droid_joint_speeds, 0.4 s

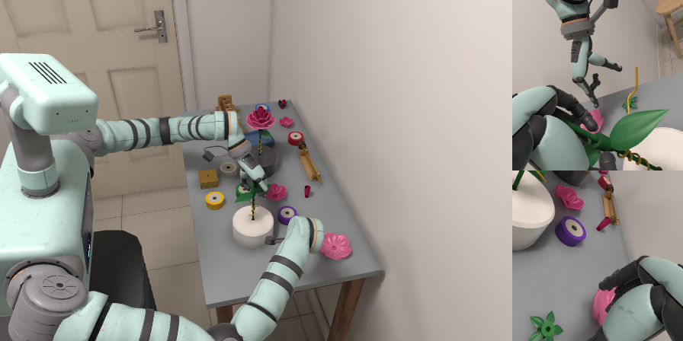R joints 70 31 -44 75 90 -77 9, 607 -31 887, 0 0 -100, 53 85 0, 58, tips 13 -10 104, 13 86 105, 5 37 67. L joints 54 47 -25 113 95 -94 34, 511 121 965, 4 -6 -100, -63 77 -7, 16, tips 14 -20 90, 14 -59 91, 5 -37 62. Torso joints 211. Base. Camera 329 -649 1754, 17 73 -67, 97 -22 1

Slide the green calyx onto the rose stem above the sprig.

[-0.10, -0.06, -0.03, -0.08, -0.12, 0.12, -0.09, 0.43, 0.000, 0.026, -0.003, 0.000, -0.036, -0.016, -0.001, 0.001, -0.006, 0.12, 0.05, -0.01, 0.00, 0.12, -0.05, 0.08, 0.80, 0.000, 0.000, 0.000, 0.000, 0.000, 0.000, 0.000, 0.000, 0.000, 0.000, 0.000, 0.000, 0.000]
